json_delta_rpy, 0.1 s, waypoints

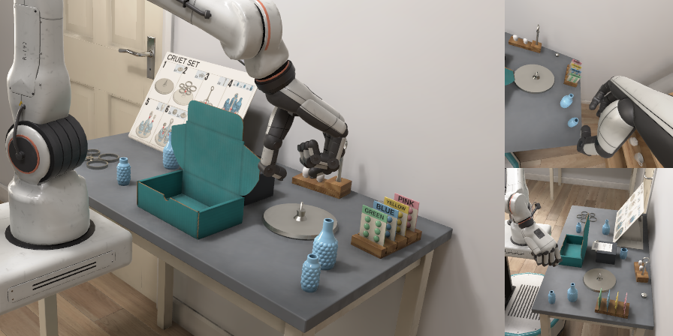R 305 -415 1019, -3 4 -100, 89 -45 -4, 26, tips 23 32 156, 24 97 156, 8 62 105, -14 57 94, -30 56 85. Base. Camera -476 -986 1388, 71 62 -35, 68 -73 8

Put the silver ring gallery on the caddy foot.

{"arm": {"position": {"x": 87.5, "y": 34.1, "z": -4.6}, "rotation": {"roll": 0.7, "pitch": -0.4, "yaw": -7.4}, "grip": 0.16, "thumb": {"thumb_x": 1.7, "thumb_y": 3.8, "thumb_z": -1.1}, "index": {"index_x": 0.7, "index_y": -2.4, "index_z": 0.1}, "middle": {"middle_x": 0.0, "middle_y": 0.1, "middle_z": 0.0}, "ring": {"ring_x": -0.6, "ring_y": -0.4, "ring_z": 0.8}, "little": {"little_x": 0.4, "little_y": 0.1, "little_z": -0.1}}, "base": {"forward": -0.2, "left": -0.1, "turn_left": 0.0}}
